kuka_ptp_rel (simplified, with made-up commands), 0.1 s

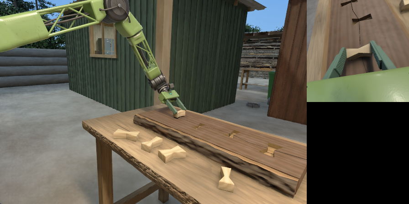R joints -18 64 83 -70 59 -39, 1014 103 949, 28 -76 -59, -94 -34 0, 66. Torso joints 816. Base. Camera 502 -739 1245, 37 90 -25, 93 -38 3

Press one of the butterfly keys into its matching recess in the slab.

PTP_REL {A1 0.00, A2 0.09, A3 -0.05, A4 -0.02, A5 -0.01, A6 0.04}
GRIP(56.7)
